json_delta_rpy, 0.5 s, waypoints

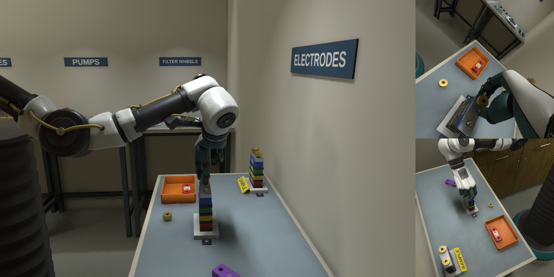R 539 -373 137, -1 -1 -100, 33 94 -1, 18, tips 15 31 124, 25 63 125, 6 65 125, -10 40 63, -21 39 57. Base. Camera 196 -998 432, 48 84 -26, 87 -49 0

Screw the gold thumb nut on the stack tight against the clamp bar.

{"arm": {"position": {"x": -0.4, "y": 0.2, "z": 0.5}, "rotation": {"roll": 0.2, "pitch": -0.2, "yaw": -54.9}, "grip": 0.03, "thumb": {"thumb_x": 0.9, "thumb_y": 15.8, "thumb_z": -4.5}, "index": {"index_x": -2.7, "index_y": -8.9, "index_z": -2.9}, "middle": {"middle_x": -0.3, "middle_y": -8.5, "middle_z": -2.8}, "ring": {"ring_x": 0.1, "ring_y": 0.5, "ring_z": -4.9}, "little": {"little_x": 0.3, "little_y": 0.1, "little_z": -3.1}}, "base": {"forward": 0.0, "left": -0.1, "turn_left": 0.0}}
